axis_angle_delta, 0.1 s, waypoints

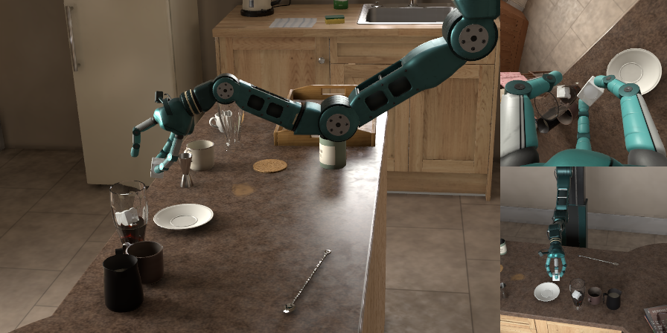R 789 98 203, 50 7 -86, -82 -27 -50, 52, tips 0 -46 152, 24 14 155, -24 14 155. Camera 191 1840 902, 19 -91 -37, -98 -19 -5

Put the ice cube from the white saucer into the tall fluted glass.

position: 2.4 7.5 5.7; rotation: -0.06 -0.75 0.66 8.4; gripper: 3.7; thumb: 0.0 0.0 0.0; index: -1.1 -0.6 -0.4; middle: 1.1 -0.6 -0.4
